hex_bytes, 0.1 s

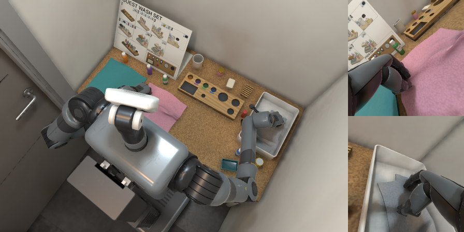R 482 1380 495, -1 100 -1, 92 1 40, 53, tips 17 12 123, 27 81 125, 6 82 124, -16 82 121. L -150 1390 639, 0 100 0, -62 0 -79, 8, tips 17 -35 123, 24 -58 124, 6 -62 124, -13 -55 121. Base. Camera 1408, 0 93 36, 100 0 0

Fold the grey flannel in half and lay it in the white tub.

8008208007FB7F287671D800800800800800800800800800800800800800800800800800800E54800800800800800800800800800800800800800800800
